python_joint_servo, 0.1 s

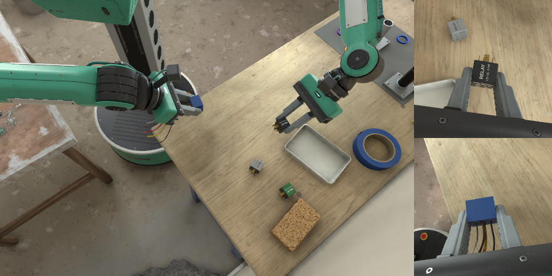R joints 85 -12 -90 83 -73 51 -32, 370 353 953, -35 60 -72, 87 50 0, 31. L joints 59 113 -80 104 145 -58 92, 374 588 928, 39 -57 -72, -83 -56 0, 27. Torso joints 577. Camera 709 441 1526, -41 -6 -91, -15 99 0
right.servo_j([1.491, -0.216, -1.577, 1.452, -1.274, 0.888, -0.558])
right.gripper.move(0.031)
left.servo_j([1.033, 1.973, -1.400, 1.806, 2.535, -1.016, 1.601])
left.gripper.move(0.027)
torso.move(0.577)

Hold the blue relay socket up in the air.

right.servo_j([1.492, -0.215, -1.576, 1.452, -1.273, 0.888, -0.557])
right.gripper.move(0.001)
left.servo_j([1.063, 1.906, -1.418, 1.640, 2.541, -1.085, 1.560])
left.gripper.move(0.000)
